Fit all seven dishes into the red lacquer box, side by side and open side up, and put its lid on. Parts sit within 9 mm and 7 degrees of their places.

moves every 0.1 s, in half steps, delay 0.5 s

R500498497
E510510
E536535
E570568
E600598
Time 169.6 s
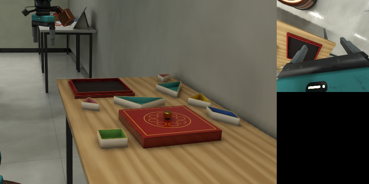C515 R389563668500600500419500559110

E614613
E609608
E584582
hold
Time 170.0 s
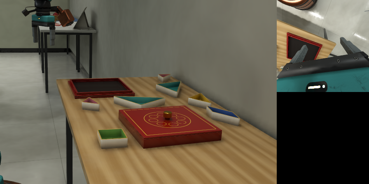C515 R389563668500600500419500559110

hold
hold
hold
hold
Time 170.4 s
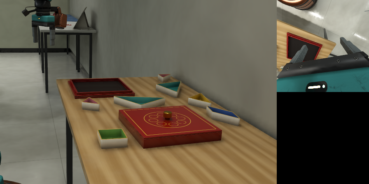C515 R389563668500600500419500559110

hold
hold
R505498496502502499460
R515502494502504499460
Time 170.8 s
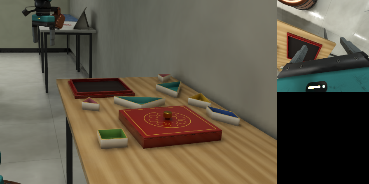C515 R389563668500600500419500559110

R541508488505510496460
R570516480506518495460
R605522470510528493460
R632528463511534488500
R649530457512538487500
R658532455513540485500
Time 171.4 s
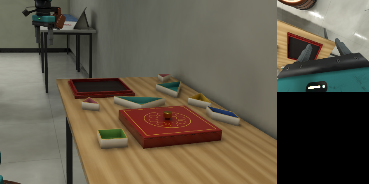C515 R390563668500600500420500560068

R659532454512542484500
R662532454511542483500
R661532451508542481500
R661532450508542479500
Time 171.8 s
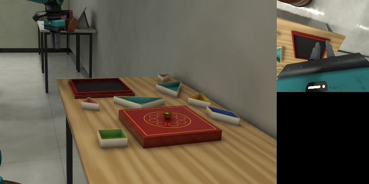C515 R407567664505600505430500572020

R661530452507542479500
R662530453506542478500
R662530451504542480500
R660532450504542480500
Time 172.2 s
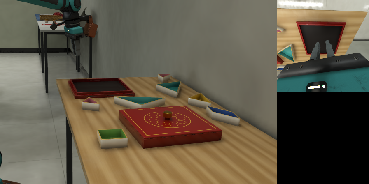C515 R433573657514598510449499586020

R661532450503542480500
R660530449502542478500
R661530448501542478500
R661530449500542478500
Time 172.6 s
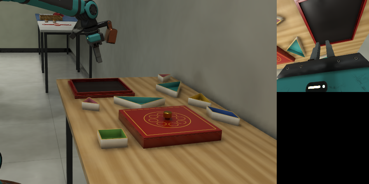C515 R460578649527596509471500596020

R659530448497542478500
R658530448495542478500
R658530448494542478500
R658530449495542481500
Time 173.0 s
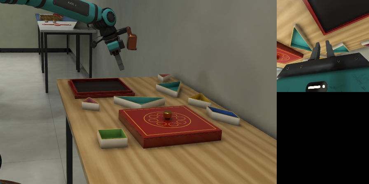C515 R487584641538592503495499600020

R659530449494542481500
R657528447492542479500
R655528448491542480500
R650528448490540480500
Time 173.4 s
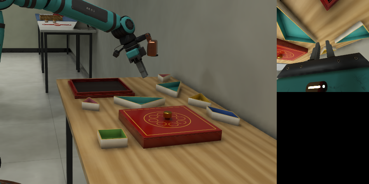C515 R513589632547588491519500598020

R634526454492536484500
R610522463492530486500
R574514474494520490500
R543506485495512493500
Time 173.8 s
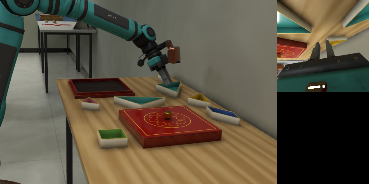C515 R536594625552583478539500592020

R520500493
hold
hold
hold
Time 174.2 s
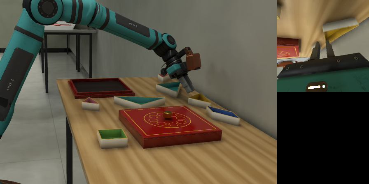C515 R561599616552576462559500581020

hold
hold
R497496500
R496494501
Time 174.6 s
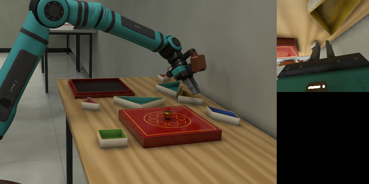C515 R565600615552575459562500579020

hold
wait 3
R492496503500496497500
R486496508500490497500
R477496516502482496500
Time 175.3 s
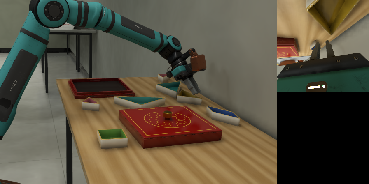C515 R565600615552575459561500579020

R470498523504474495500
R462498529505468494500
R457500533506464491500
R456504535507464491500
R459506533505466493500
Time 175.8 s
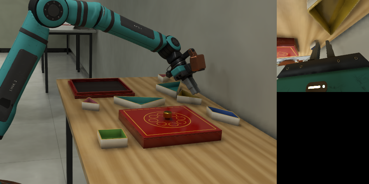C515 R564600616554574460560499580020

R467506528504472494500
R476508520503480497500
R488514513503488497500
R494526506
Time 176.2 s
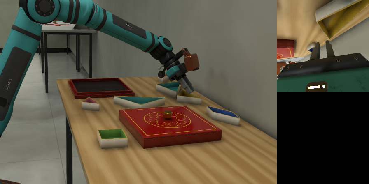C515 R559600620562573471546496589020

R499530502
R499528502
R498516501
hold
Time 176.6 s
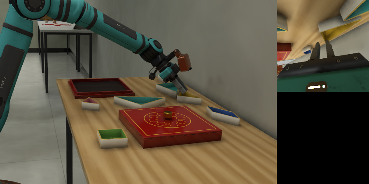C515 R553602625568571484530492595020

hold
hold
R500492500
R500484500
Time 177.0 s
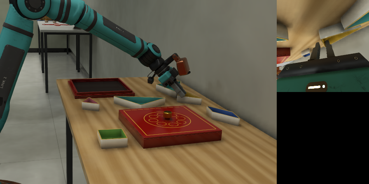C515 R553607626569571486528491596020

R499470498499500502500
R499458498497500503500
R503456497493500506500
R507462496490502509500
R510476497491502511500
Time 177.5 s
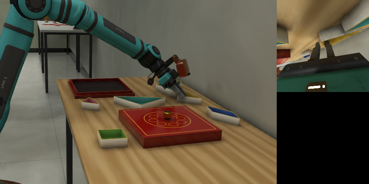C515 R553608626569571486528491596020

hold
R501494498497500505500
R499496498499500502500
hold
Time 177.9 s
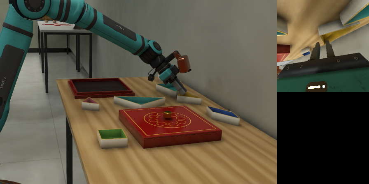C515 R553603626568572485528493596020

hold
hold
hold
R498508499
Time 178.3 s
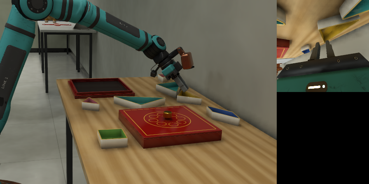C515 R555600625564575482529499596020

R499520498
R500532500
R500534500
R498530501
R498524499
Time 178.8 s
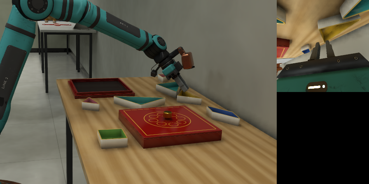C515 R555600625563575482529499596020

hold
hold
hold
hold
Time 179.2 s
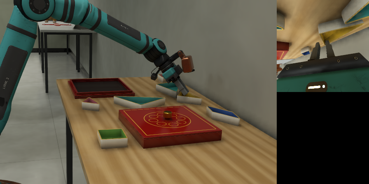C515 R555605625564575482529499596020

R498496501500500500480
hold
hold
hold
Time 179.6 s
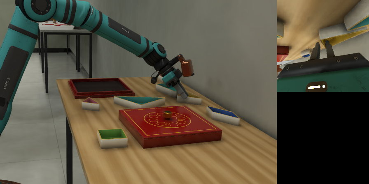C515 R555608625563575482529499596020

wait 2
R498490499
R498478499
R496452499
R494428502500496500500
R485424507500488500500
R477434513499478498500
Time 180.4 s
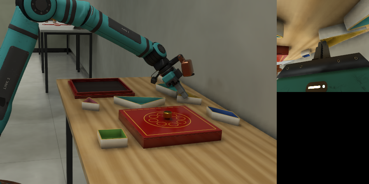C515 R555608625563575482529499596003

R459458524501460498500
R442476534501442498500
R428490542502428500500
R422496544500424500500
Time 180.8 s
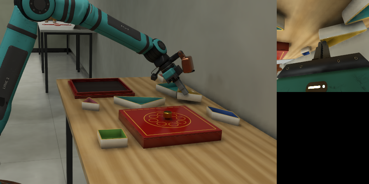C515 R555602625563575482528499596003

R423496543500426500500
R426498541502430500500
R430498537502434500500
R431498536502436501500
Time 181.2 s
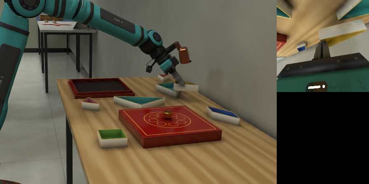C515 R550594629566575494509500600003

R432496535502436501500
R432496535502436501500
R430494535503434499500
R423496537501430498500
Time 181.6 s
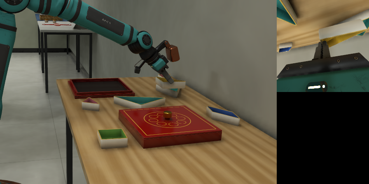C515 R538594636563575521468500595003

R412498540501424499500
R407496541500420500500
R405496541501416502500
R404496540501416502500
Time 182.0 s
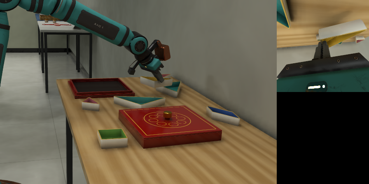C515 R527594642551575542436500577003

R405496537503416501500
R405500534502420501500
R413506530502426502500
R428518524500440502500
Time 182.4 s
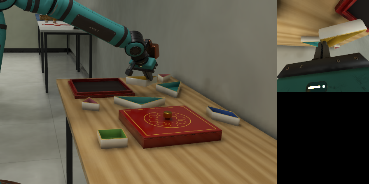C515 R514594648530575559411501545003

R448526517500454502500
R467526510500472502500
R484520504
hold
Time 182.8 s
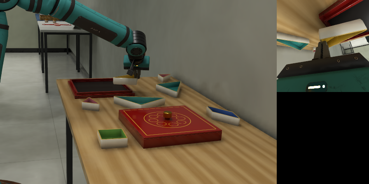C515 R500594653505575566400501505003

hold
hold
hold
R498498499
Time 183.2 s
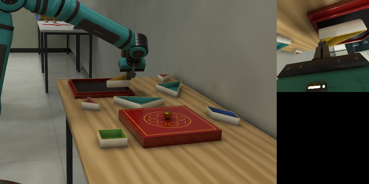C515 R489598657481575563404501471003

R501502498499502502500
R501504498
R501508498
R498508499
R498510499
R498510499
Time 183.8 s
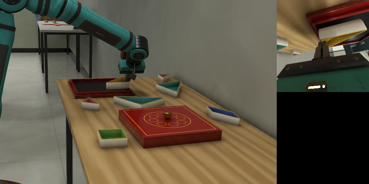C515 R488600658480575563405500469003

R501510498
R501510498
R501510498
R501510498
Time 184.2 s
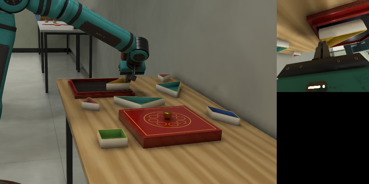C515 R489601658480575563405500470003

R500510500
hold
R498504499
R498500499
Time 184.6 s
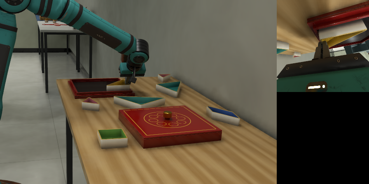C515 R489603657480575563405500470003

hold
R498496499
hold
hold
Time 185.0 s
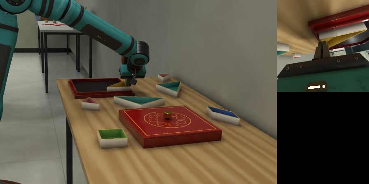C515 R490605657479575563405499470003

hold
hold
hold
R498498499501500498511
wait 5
R498492499
R498484499
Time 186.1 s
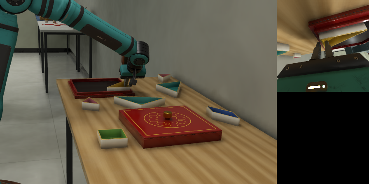C515 R490605657480575563405500469014

R501468496500504500500
R507456492500508500506
R526454479500520500500
R545462463500534500500
R569476444500552500500
R587488431500566500500
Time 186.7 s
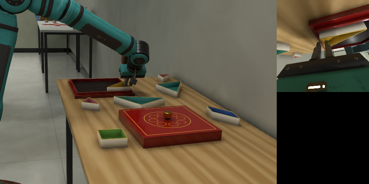C515 R490605657480575563405500470014

R599496419500574498500
R602498415500578498500
R603498410500580498500
R604498409500580498500
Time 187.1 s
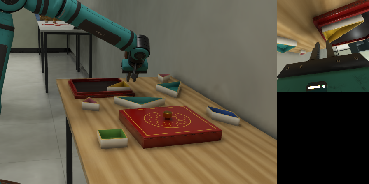C515 R495598654488575565402500482020

R604498407499580498500
R604496406499580498500
R601496407499580498500
R598496407500580497500
